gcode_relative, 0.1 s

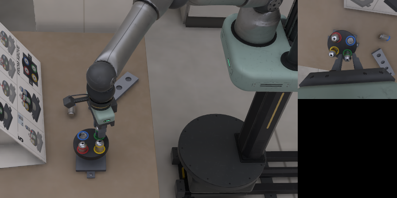R 590 428 110, 0 0 -100, 31 -95 0, 31. Camera 614 1301 1273, -11 -64 -76, -99 7 9

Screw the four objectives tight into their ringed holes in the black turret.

G91 G1 X0.0 Y0.0 Z0.0 A0.0 B0.0 C-7.2 S15.0
